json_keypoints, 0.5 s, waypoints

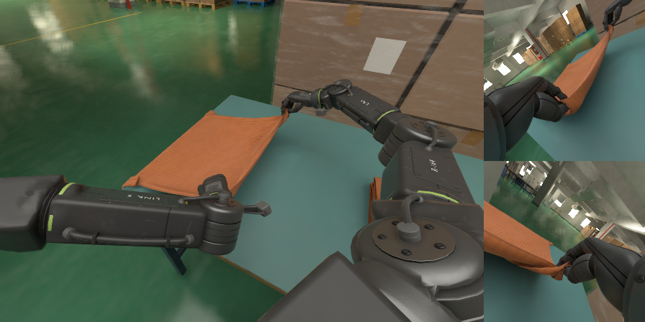R 578 -568 131, 38 21 -90, 87 24 42, 0, tips 7 44 100, 19 44 105, 2 51 108, -10 40 102, -23 42 92. L 389 -187 132, 20 -24 -95, -93 25 -26, 0, tips 13 -45 99, 18 -52 106, 2 -43 104, -11 -42 103, -23 -43 92. Base. Head -35 45. Camera 120 -50 559, 58 -40 -71, -57 -82 0
{"right": {"points": [532.5, -592.7, 239.8, 569.1, -570.5, 127.2, 586.6, -565.7, 135.6], "thumb": [7.2, 44.3, 99.6], "index": [19.1, 44.5, 104.9], "middle": [1.8, 50.5, 107.7], "ring": [-10.3, 39.8, 102.5], "little": [-23.0, 41.8, 92.0]}, "left": {"points": [364.6, -158.8, 246.0, 379.6, -184.5, 129.3, 398.3, -189.6, 134.6], "thumb": [13.2, -45.1, 99.5], "index": [17.8, -52.0, 106.3], "middle": [2.4, -43.4, 103.6], "ring": [-10.9, -41.6, 102.5], "little": [-22.9, -42.9, 92.0]}, "base": [0.0, 0.0, 0.000], "head": [-0.611, 0.787]}

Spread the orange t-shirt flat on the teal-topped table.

{"right": {"points": [532.2, -592.7, 240.2, 568.8, -570.5, 127.7, 586.2, -565.6, 136.1], "thumb": [17.3, 67.7, 83.8], "index": [15.9, 26.2, 95.4], "middle": [3.7, 35.7, 99.4], "little": [-22.9, 41.7, 92.0]}, "left": {"points": [364.3, -158.5, 246.3, 379.3, -184.2, 129.6, 397.9, -189.3, 134.8], "thumb": [17.2, -66.3, 84.8], "index": [16.3, -28.1, 95.7], "middle": [3.7, -36.6, 99.9], "little": [-22.8, -42.8, 92.0]}, "base": [-35.7, -16.8, -0.001]}
